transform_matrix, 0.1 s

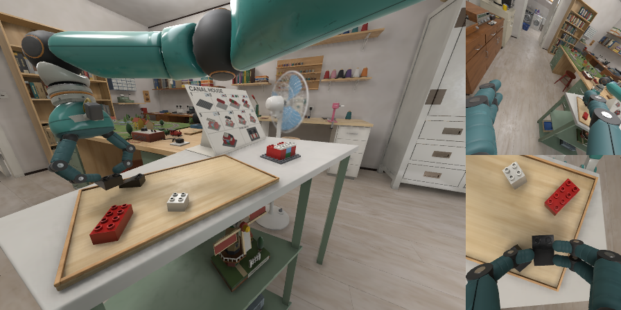R 549 -87 57, -29 -8 -95, -27 96 0, 25, tips 0 -21 130, 12 21 131, -12 21 131. L 155 417 380, 93 1 -37, 15 -92 37, 126, tips 0 75 145, 12 -74 147, -12 -74 147. Base. Head -45 19. Camera 168 -65 203, 67 -67 -32, -71 -71 0
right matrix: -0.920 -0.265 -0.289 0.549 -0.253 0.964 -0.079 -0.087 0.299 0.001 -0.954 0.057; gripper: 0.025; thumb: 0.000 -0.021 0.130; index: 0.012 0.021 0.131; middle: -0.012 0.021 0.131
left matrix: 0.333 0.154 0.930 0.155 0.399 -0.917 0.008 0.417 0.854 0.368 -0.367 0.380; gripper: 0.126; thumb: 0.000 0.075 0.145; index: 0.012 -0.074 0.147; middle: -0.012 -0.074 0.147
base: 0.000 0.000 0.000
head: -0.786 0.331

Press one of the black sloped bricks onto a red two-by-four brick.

right matrix: -0.965 -0.197 -0.173 0.543 -0.193 0.980 -0.039 -0.116 0.177 -0.004 -0.984 0.070; gripper: 0.010; thumb: 0.000 -0.011 0.124; index: 0.012 0.012 0.127; middle: -0.012 0.012 0.127
left matrix: 0.334 0.154 0.930 0.155 0.399 -0.917 0.009 0.417 0.854 0.368 -0.367 0.380
